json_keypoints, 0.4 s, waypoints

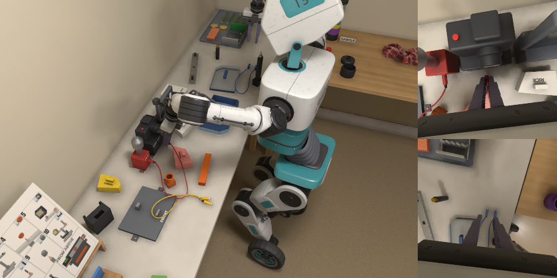R 411 -479 945, 3 0 -100, -98 -21 -3, 30. L 474 284 831, 25 4 -97, 16 -99 0, 10. Base. Camera -175 1104 1928, 33 -61 -72, -88 -48 0
{"right": {"points": [408.0, -479.7, 1065.3, 435.6, -474.1, 946.0, 386.7, -484.5, 944.7]}, "left": {"points": [444.0, 279.1, 947.1, 476.6, 269.5, 831.0, 471.7, 299.2, 831.1]}, "base": [0.0, 0.0, 0.000]}

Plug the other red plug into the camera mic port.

{"right": {"points": [408.2, -479.1, 1065.9, 436.0, -473.3, 946.6, 387.2, -484.4, 945.2]}, "left": {"points": [447.1, 280.5, 946.9, 479.3, 275.0, 831.0, 475.8, 295.1, 830.9]}}
